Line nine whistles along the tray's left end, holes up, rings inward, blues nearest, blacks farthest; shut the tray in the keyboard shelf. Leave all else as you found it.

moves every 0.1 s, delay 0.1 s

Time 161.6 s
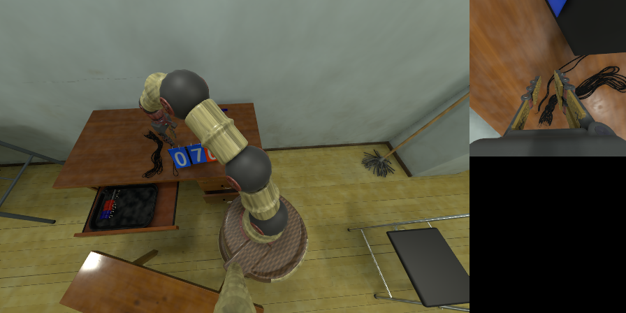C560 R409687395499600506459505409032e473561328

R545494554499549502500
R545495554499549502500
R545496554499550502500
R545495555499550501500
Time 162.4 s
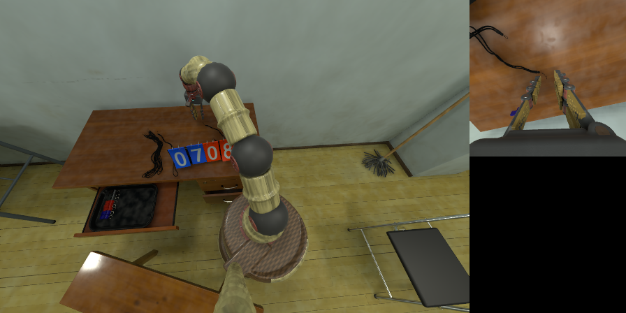C560 R445685439500600501403499524032e488570352

R548499549499550500500
R551502545500550500500
R554504541501549499500
R555506536501548499500
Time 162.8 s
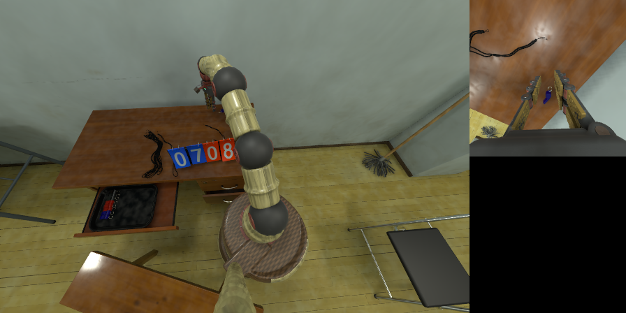C560 R467686461500600499448501586032e499583366

R552507532501545499500
R540506523501535499500
R526503514501523499500
R511500505501511500500
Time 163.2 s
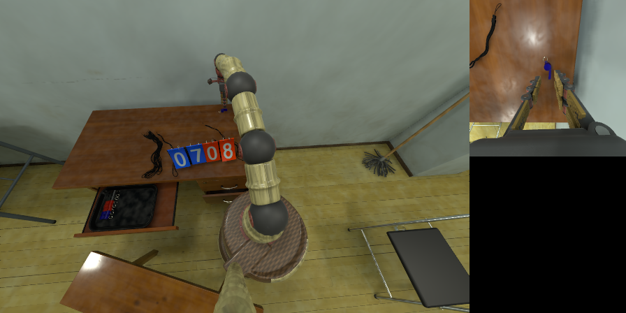C560 R484689471500600499496501600032e506590373

hold
R500498499
hold
hold
hold
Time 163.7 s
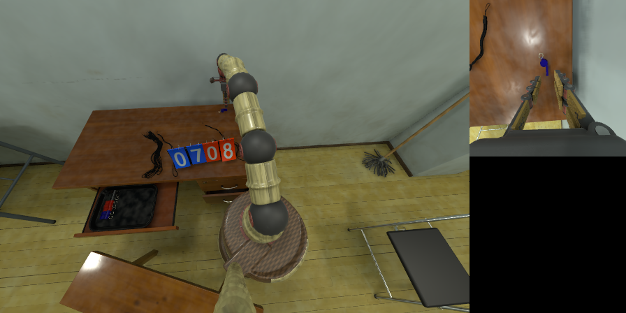C560 R485689472499600500499500600032e507591373

hold
R498498497
hold
R499498497
hold
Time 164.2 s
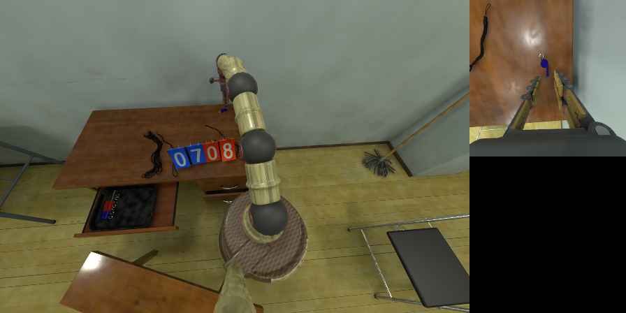C560 R484689472500600500499500600032e507590373

hold
hold
R500505498500500499492
R500513497
R500521497
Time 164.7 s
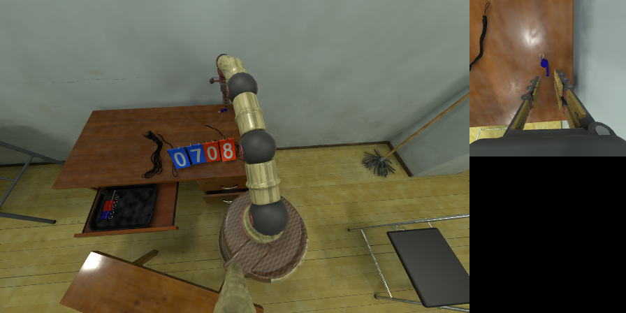C560 R484692472500600499499501600032e507592374

R501522498501499500500
R501518498
R500510498501500500478
R500503498
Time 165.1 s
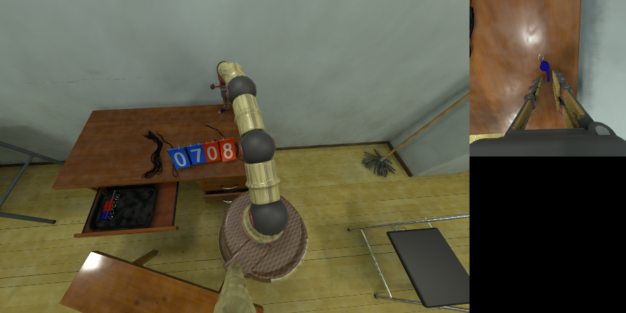C560 R485700471500600500498500600020e506595374

R500501498
hold
hold
R500492499
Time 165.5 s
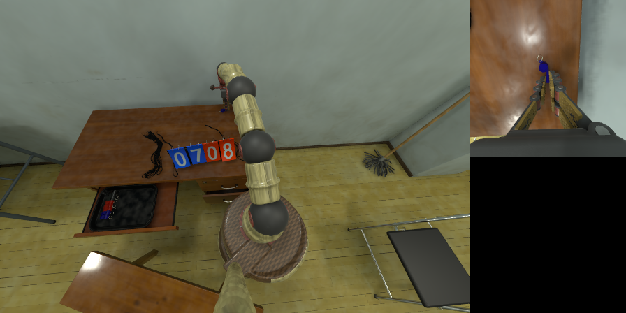C560 R485701471500600500499500600007e506595374

R498486498500499500497
R490479498501493500500
R477478497503484499500
R456481497505471498500
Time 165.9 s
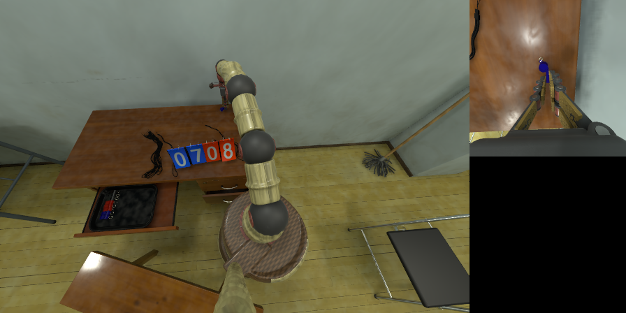C560 R482696471500600501492499600007e506593373

R439487495507459496500
R429491495508453495500
R429492494508451493500
R433492489507451492500
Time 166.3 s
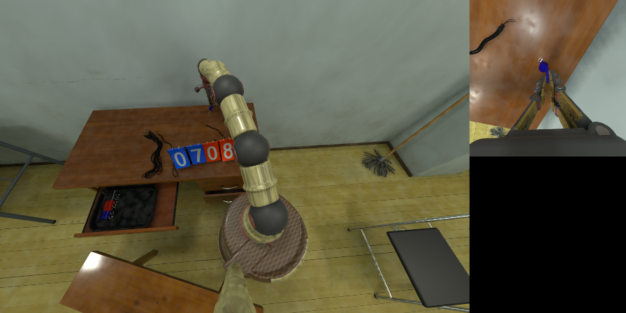C560 R455691470503599513433492574007e491590367

R437493483507452491500
R443493474506452490500
R449494466506452488500
R456495456506453486500
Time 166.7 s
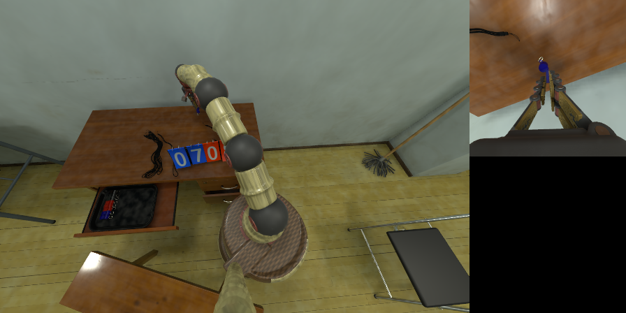C560 R432689461505597525401501516007e480585358

R461496449506454485500
R466497441505455484500
R470498436505455482500
R472499433504456480500
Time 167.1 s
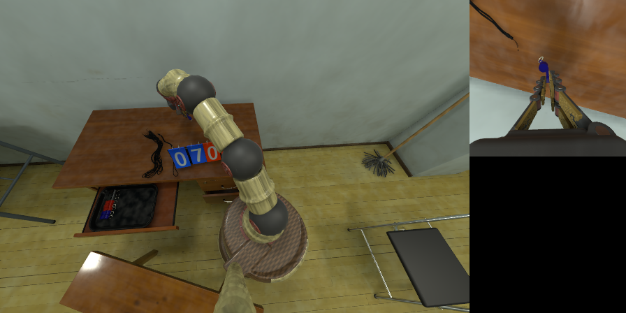C560 R417688438507592537414525455007e473573342

R473499433503456479500
R472499435503457478500
R473499435503458477500
R473499434503459475500
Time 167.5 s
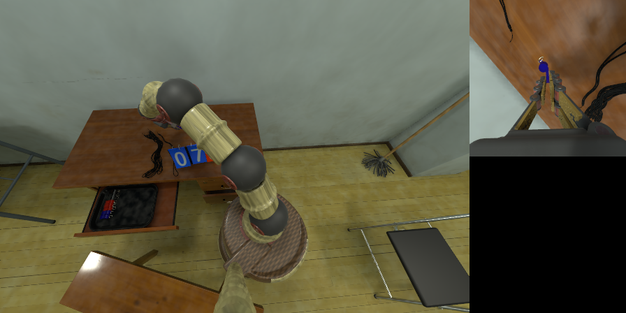C560 R405688412509587548466548419007e466566326

R473499434503459474500
R473499435502460473500
R473499435502461472500
R473498435502462470500
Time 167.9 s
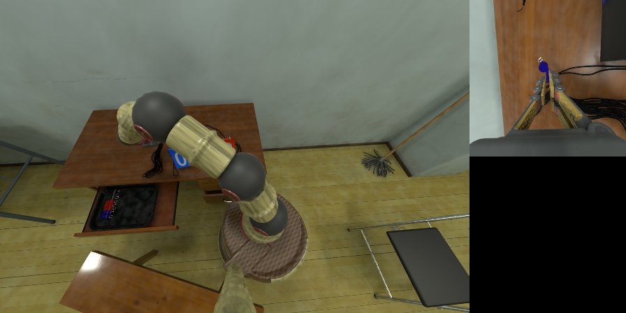C559 R394689386511581558533552421007e459565311

R473499435502463469500
R473499435502464468500
R473500435501465467500
R472499435501465466500
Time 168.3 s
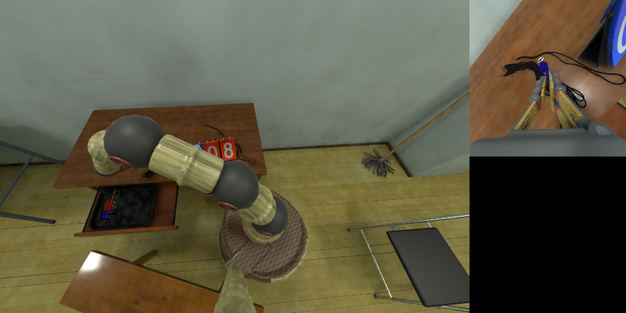C559 R383689360514573567585527454007e450568295

R473499435501466465500
R473499435501467464500
R473499436501469463500
R473503438501470462500
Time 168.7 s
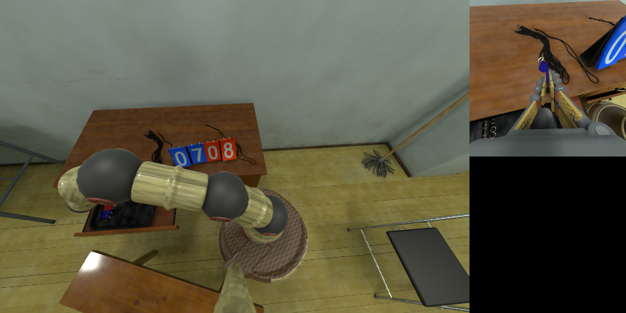C559 R373689337515565574599485492007e443573283

R474509441500471461500
R476520449500472460500
R478532459500473459500
R481547470500474459500
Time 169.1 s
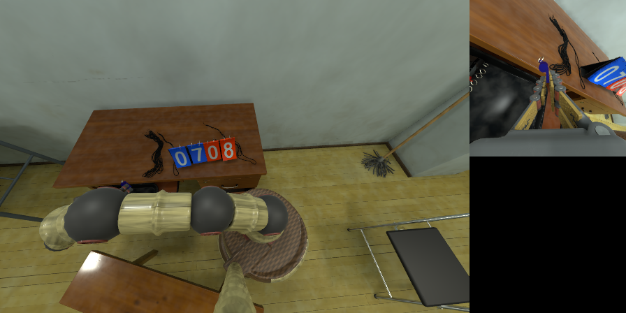C559 R362696312518554582566431531007e431592265

R483556477500476460500
R488557484500480465500
R493551489500485472500
R500538495500491484500
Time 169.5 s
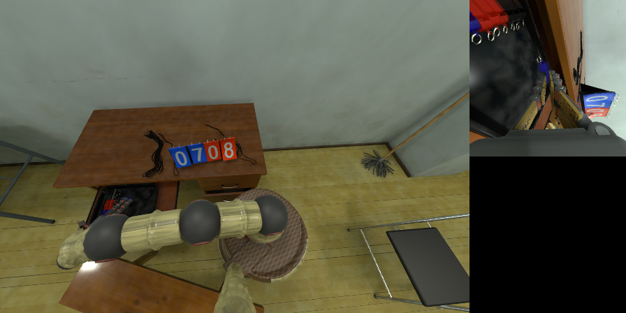C559 R356719304519544588515410542007e423620258

R505526498
R506513501
R505507501499500501506
hold
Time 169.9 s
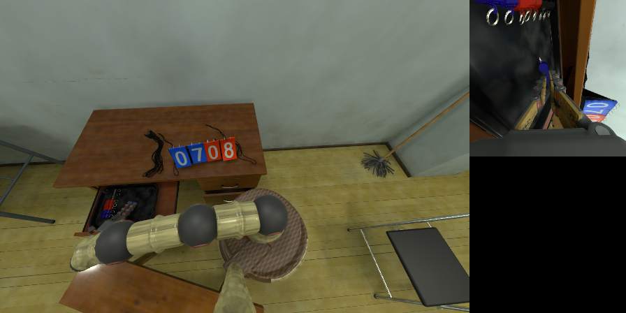C559 R357726304518543588508410542007e423626257

R502501500
hold
hold
hold
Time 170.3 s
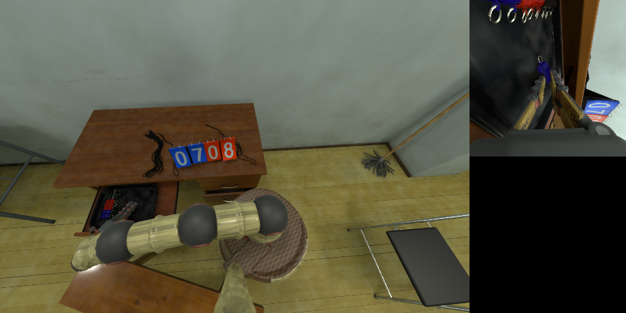C559 R358727304518544588509410543013e423627257

hold
hold
hold
hold
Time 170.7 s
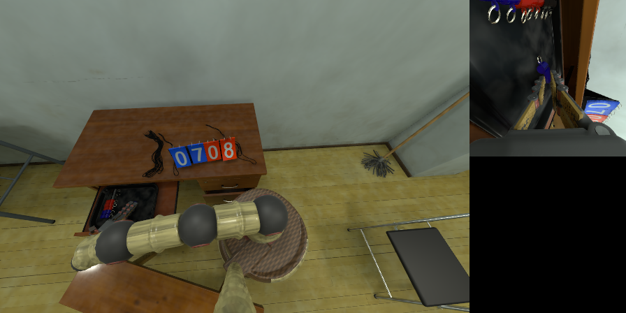C559 R358727304518544588509410543013e422626257

R502498501
R503498502
hold
hold
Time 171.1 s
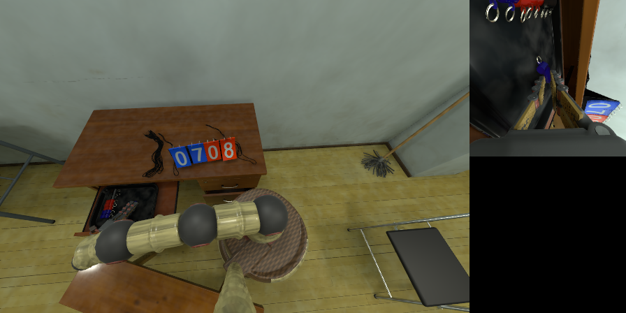C559 R358727304518544588509410543013e423626257

hold
hold
hold
R502497499
R505496496
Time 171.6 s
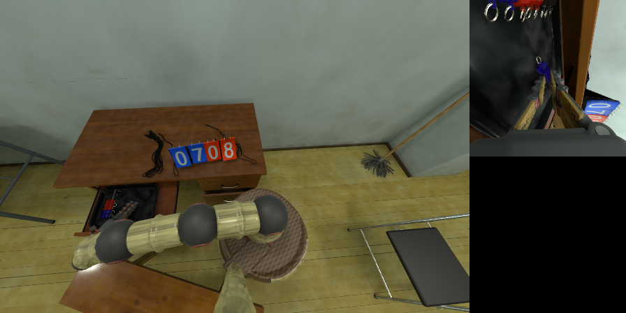C559 R358727304518544588509410543013e423626257

R509496492
R513496487
R515496486500500500517
R511491489
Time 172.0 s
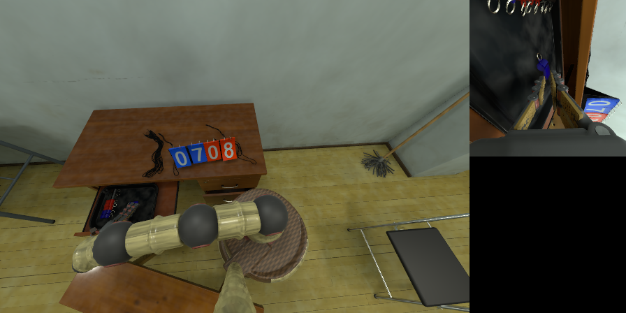C559 R361726300518544588509410543013e424622254

R506485493500500501500
R502479496499503506500
R501477498497507513524
R499482501494514524500
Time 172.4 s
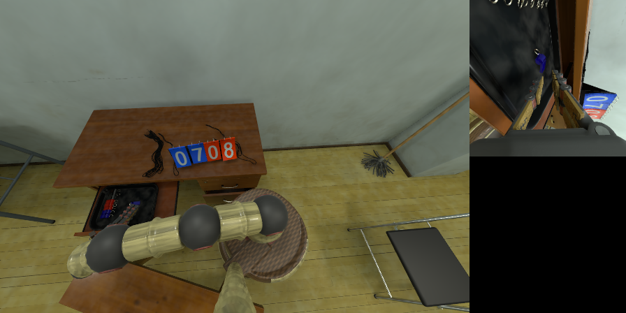C559 R363721298518545587514411543029e426614254

R498490503492519533500
R497495504491524537500
R496495504491526536500
R496495505490528534500
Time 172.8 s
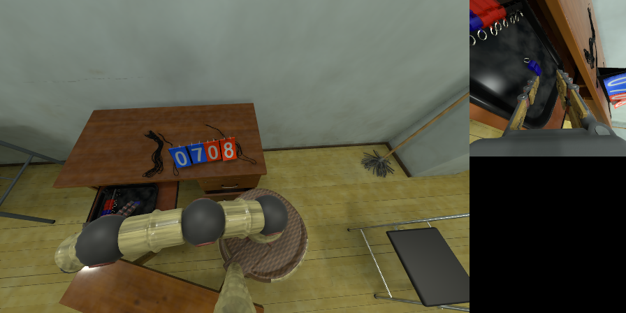C559 R362718299516562577562433541042e428602260

R497495505490530533500
R497494505490532532500
R497495505489533530500
R496495505489534528500
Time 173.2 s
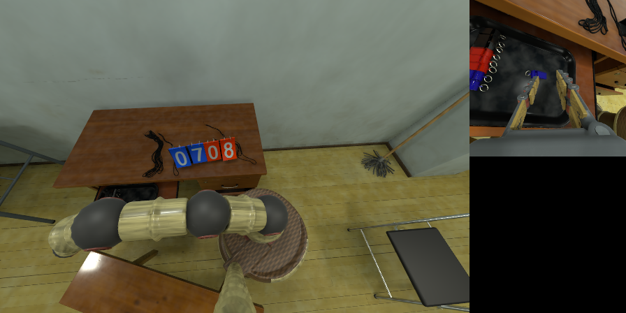C559 R360716301513578561596474513042e431592268

R496495506488535525500
R498497505488537523500
R497496506488538521500
R497496505487539519500
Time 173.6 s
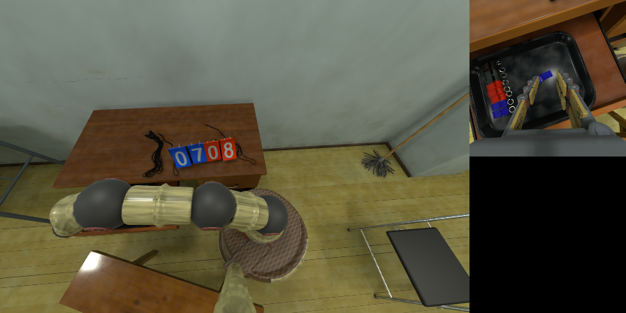C559 R358716303509591541594507465042e435586277

R496496505487540517500
R497497506486541515500
R497497506486541512500
R497496506486539510500
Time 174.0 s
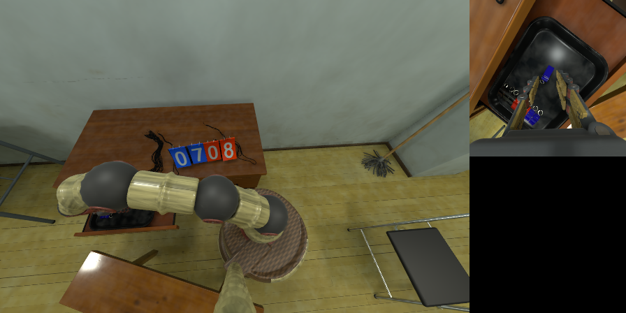C559 R356715305504598519557513419042e437583286

R497497505487537507500
R498498504489528505500
R499498502493518503500
R500498501496509501500
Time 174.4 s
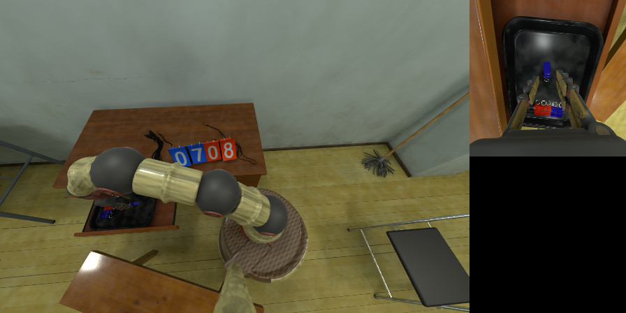C559 R354715306500600502514502401042e438582292

hold
R501498500
hold
hold
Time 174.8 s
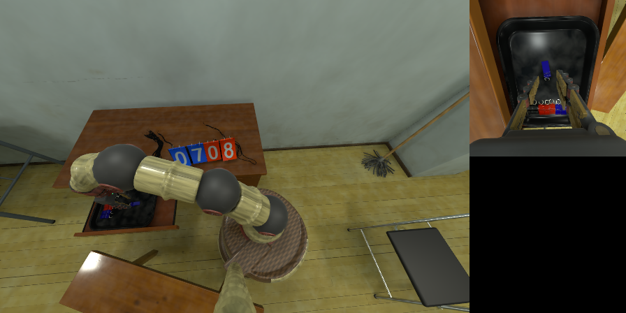C559 R354715307500600499509499400042e438582293

R502505500501495500491
R502513500501491500500
R502521500501490500500
R501522500500491501500
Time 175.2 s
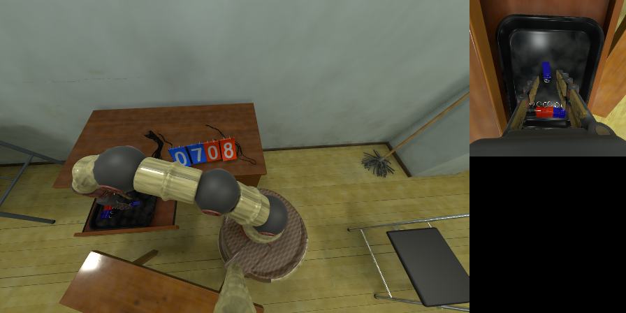C559 R354720307500600500518500402040e436586293

R501518500500494501500
R501511500500497501482
R501503500
R502501500
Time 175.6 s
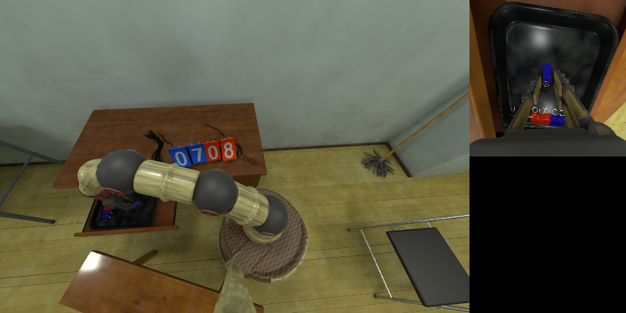C559 R354726307500600500524500403022e435589293

Re493505500
hold
hold
hold
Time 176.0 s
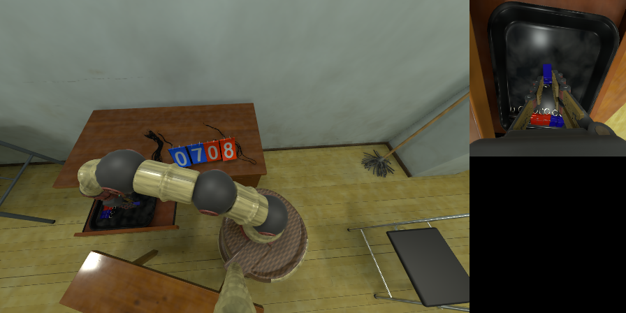C559 R354726307500600500524500403019e434589293

R501494500
R501488499500499500500
R499481497501494500500
R497479495502486500500
R493484490504472499500
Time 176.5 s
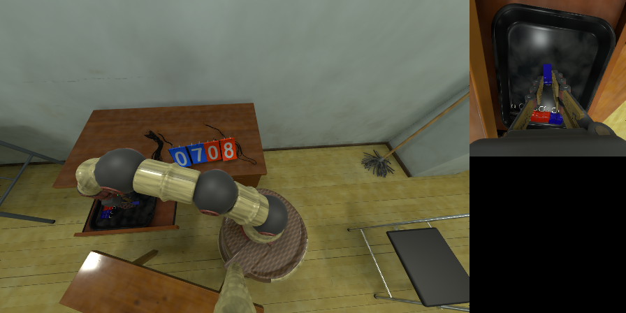C559 R354721306499600501529501404019e436586292

R490491487506460499500
R488497484507453498500
R487497483507451497500
R487497483507450495500
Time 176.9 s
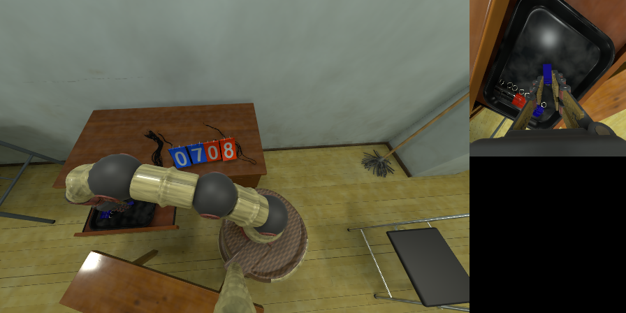C559 R350719302499600508569506428019e435586287

R488497483507450494500
R488498483507450493500
R487497483507450492500
R487498483507451491500
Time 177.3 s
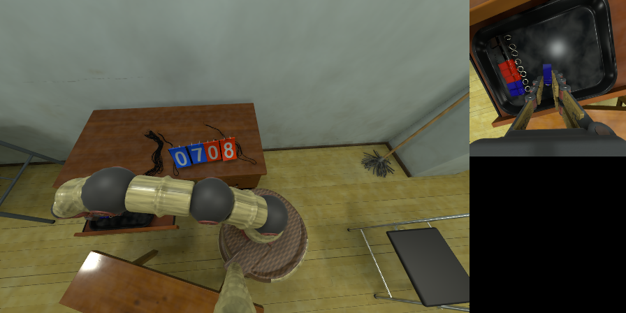C559 R345718295499599517599503490019e432590280

R487498483507451490500
R488498483507451489500
R487497483507452487500
R488498483508452486500
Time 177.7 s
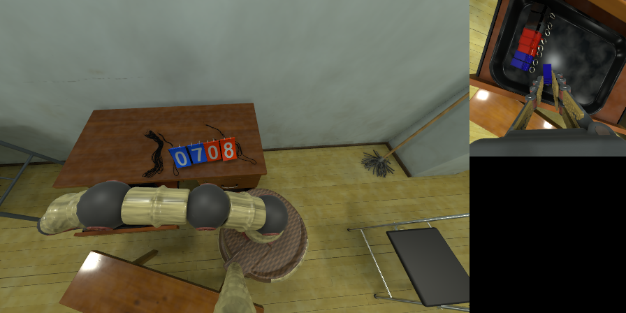C559 R338718288498596527577484562019e429596272

R488498483508453485500
R488498484508454485500
R489497485507458485500
R492498489505468488500
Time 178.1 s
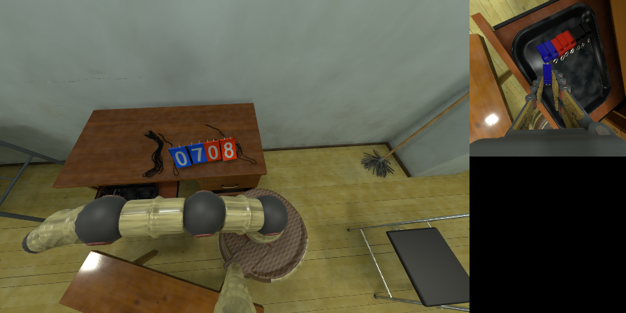C559 R333718281498593537520465591019e426603265

R495498493504479492500
R499498497502490496500
hold
hold
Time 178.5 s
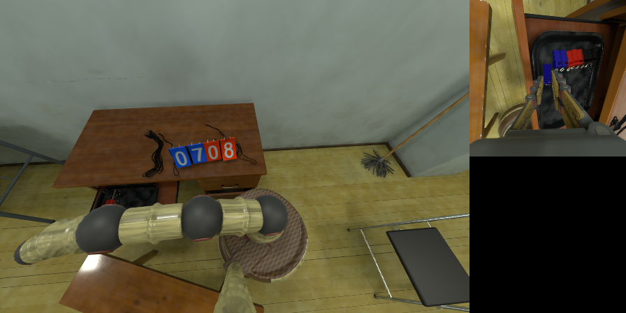C559 R331718279497591540492460591019e426605263

hold
hold
R500500501
R499502502
R496507504
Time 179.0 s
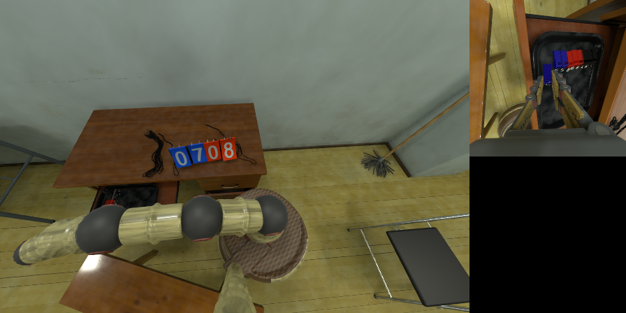C559 R331718279497592540492460591019e425605263

R494510505
R492511506500501501500
R492510506
R492507505
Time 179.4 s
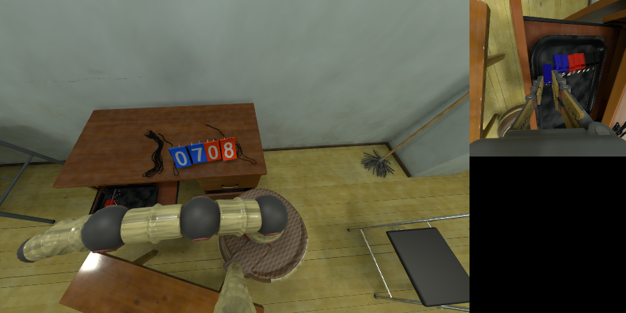C559 R327723281498592540493460591019e423613264

R493503503
R496500501
R498498501
hold
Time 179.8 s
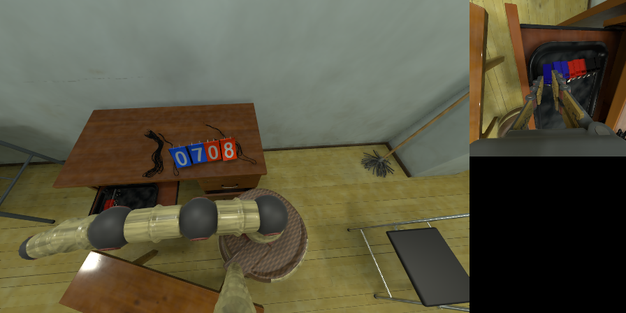C559 R325725282497592540493460591019e422617265

R501498501500500501512
R502497501
hold
R501497501
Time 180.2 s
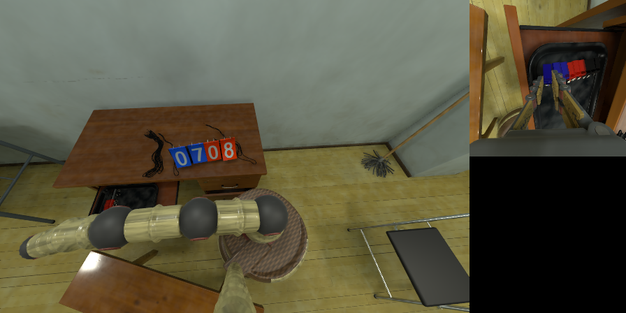C559 R324725282497592540493460591019e422617265

hold
hold
R502497500
hold
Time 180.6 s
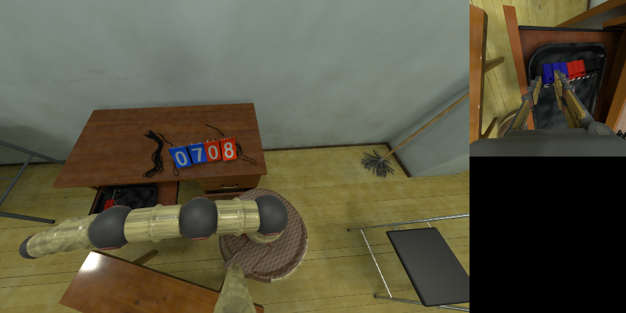C559 R324725282497591540493460591031e422617265

hold
hold
R499497503
R496495506
R497496508
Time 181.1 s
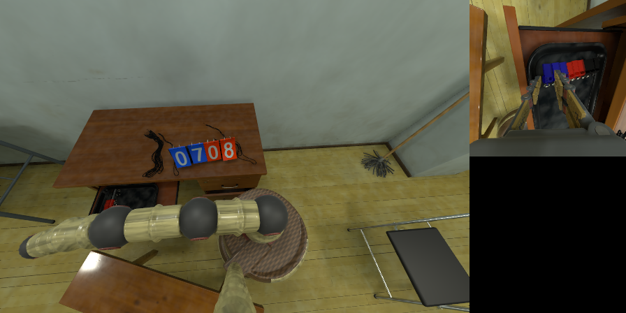C559 R324725283497591540493460591032e422617265

R499496507
R502494503
R503488497
R506480487501500500500
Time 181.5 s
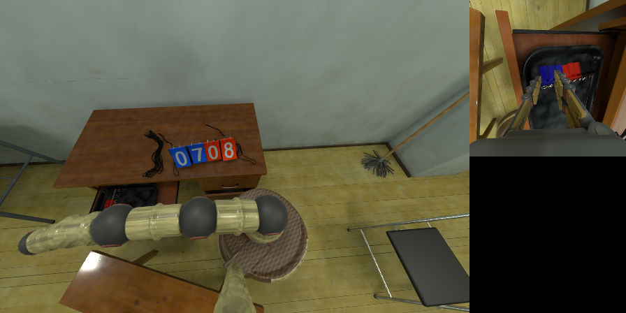C559 R322723285497592540493460591032e422617266

R513475479502500500476
R529479470504500500500
R547490466505500500500
R557497464507499500500
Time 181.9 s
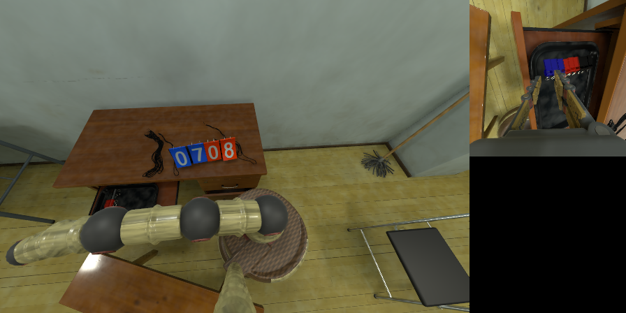C559 R328717278496590543494457590032e425608262

R558499466507500500500
R551505469506500500500
R540513475505500500500
R524523484
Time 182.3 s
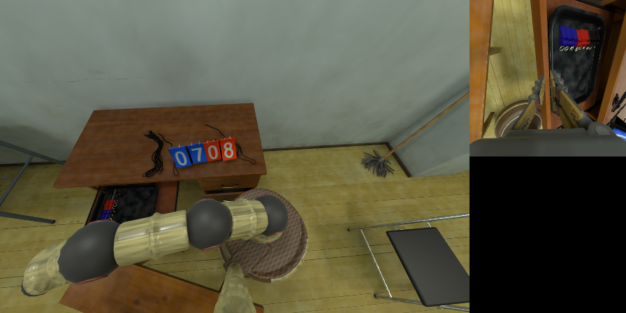C559 R350718263494586551493449585005e434593249

R511528493501501499500
R502522502
R500513507
R501503507
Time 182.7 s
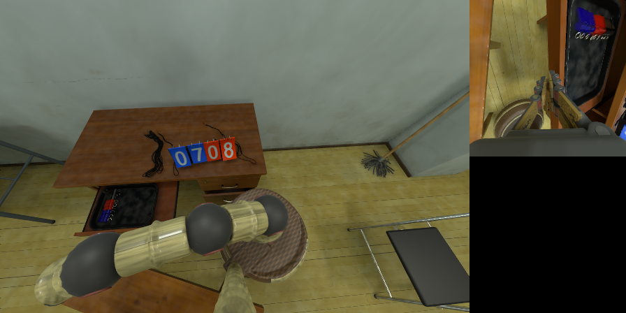C559 R355727261496585553493447584005e433598247

hold
R501497500
hold
hold
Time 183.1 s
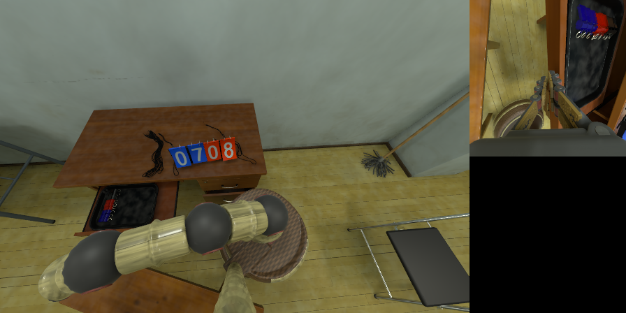C559 R354729262495585553493447585005e433599248

hold
R501498503
R501498507
R500498516
